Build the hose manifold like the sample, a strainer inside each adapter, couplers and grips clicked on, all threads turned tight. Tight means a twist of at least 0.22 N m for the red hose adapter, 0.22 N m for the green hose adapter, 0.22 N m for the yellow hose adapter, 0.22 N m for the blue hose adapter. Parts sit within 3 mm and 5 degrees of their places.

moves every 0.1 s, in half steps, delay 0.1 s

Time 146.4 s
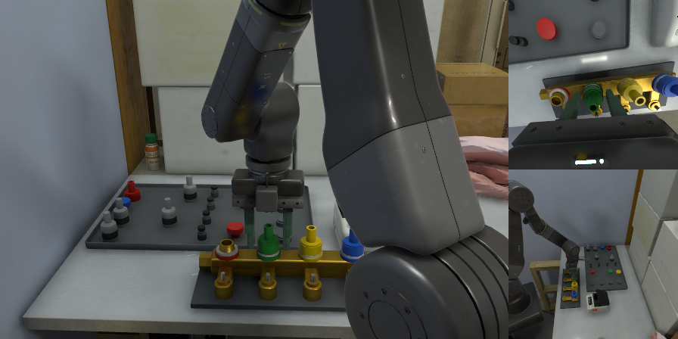C524 R504606412500600500600500500047e514468366

R500500500498398500500
R502498498498396500500
R502498498500396500500
R502500498500398502500
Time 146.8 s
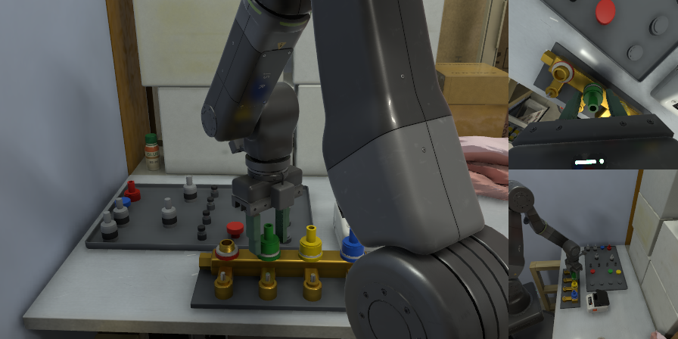C524 R504606412500600500571500571047e514468366

R500500500500398502500
R500498500500398500500
R500498498500398500500
R500500498500398500500
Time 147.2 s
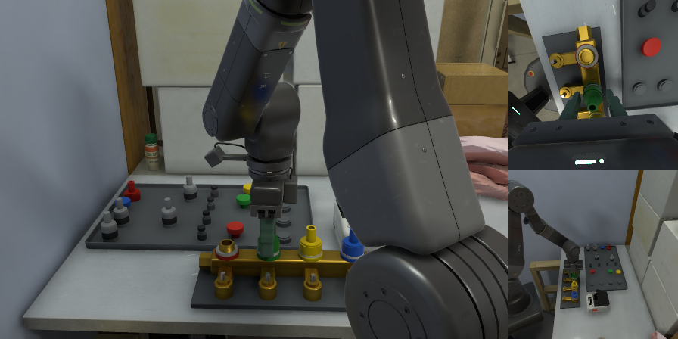C524 R504606412500600500501500600047e514468366

R502500500500398500500
R502500500500396500500
R502498500500396500500
R500498498500398500500
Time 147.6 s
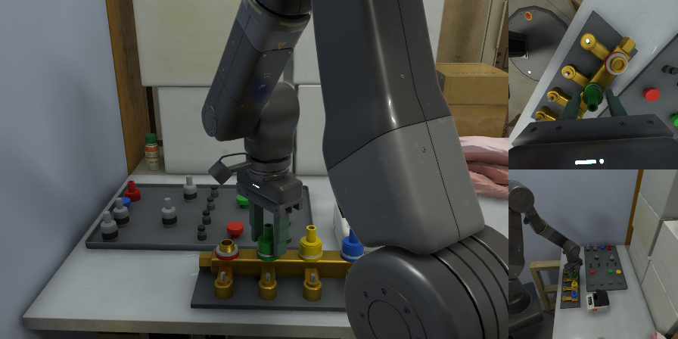C524 R504606412500600500430500571047e514468366

R500498498500398502500
R502500498500398502500
R502500500500398500500
R500500500500420500500
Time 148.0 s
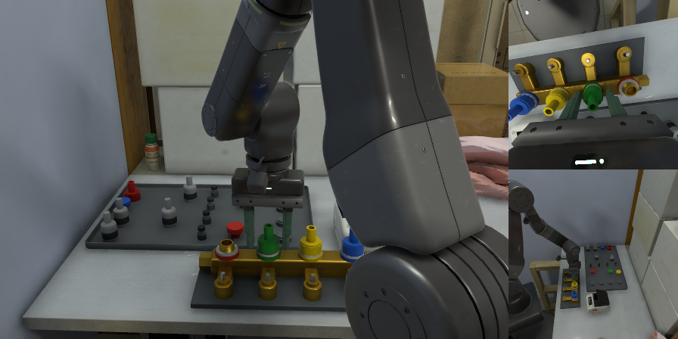C524 R504606412500600500400500502047e514468366

R500498500500462500500
hold
hold
R502500498
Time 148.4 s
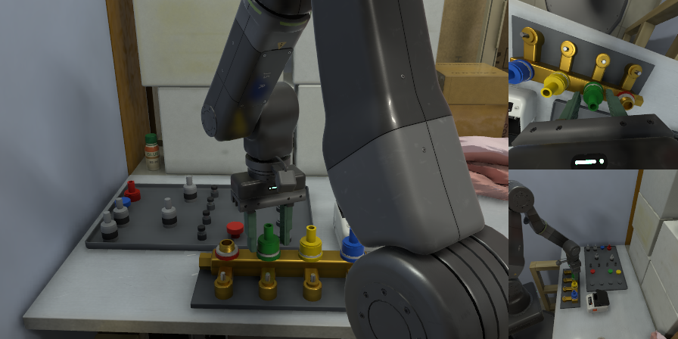C524 R504606412500600500406500466047e514468366

R502500498500500500460
R500500498500500500460
R500500500500500500460
hold
R502498498500500500460
R502498498500500500490
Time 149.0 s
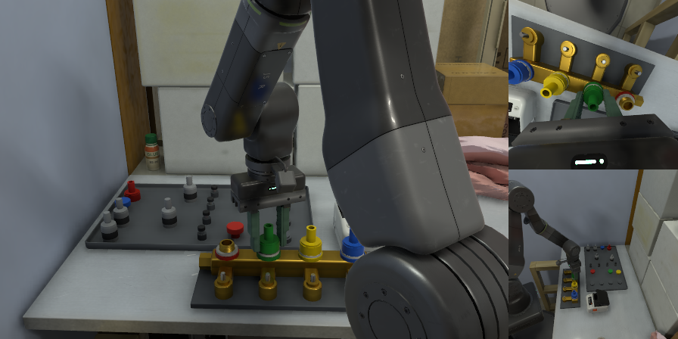C524 R504606412500600500406500466035e514468366

R502498498500524500490
R502498498500570500490
R502498498500600500500
R502498498500608500500
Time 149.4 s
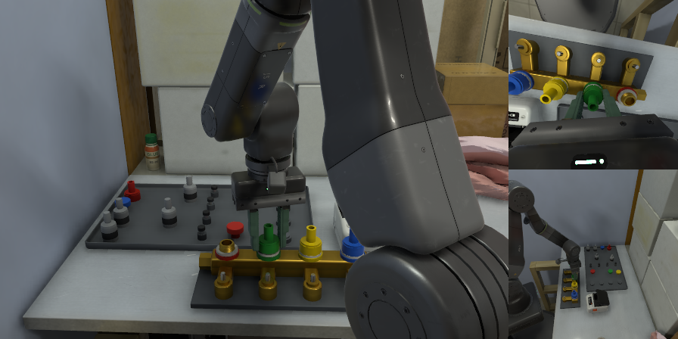C524 R504606412500600500401500490035e514468366

R500498498500610500500
R500498498500610500500
R500498498500610500500
R500498498500610500500
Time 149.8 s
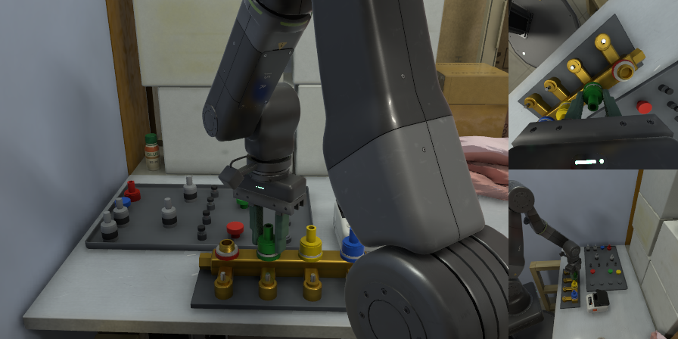C524 R504606412500600499425500566035e514468366

R500498500500610500500
R498498500500610498500
R498498500500610498500
R498498500500610498500
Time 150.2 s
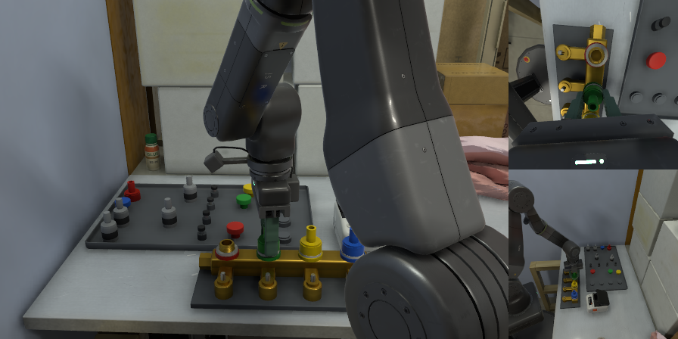C524 R504606412499600500499500600035e514468366

R498498500500610500500
R498496502500610500500
R498496502500610498500
R498496502500610498500
